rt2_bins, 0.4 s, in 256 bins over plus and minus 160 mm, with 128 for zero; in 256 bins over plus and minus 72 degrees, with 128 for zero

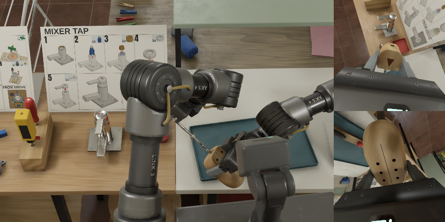R 425 20 138, 33 47 -82, -82 57 -1, 84. L 517 154 267, 33 47 -81, 82 -57 0, 54. Base. Camera -462 226 1409, 65 -5 -76, -10 -99 -3

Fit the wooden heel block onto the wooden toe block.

0 128 128 128 128 128 128 83 125 124 125 128 128 129 153 128 128 128
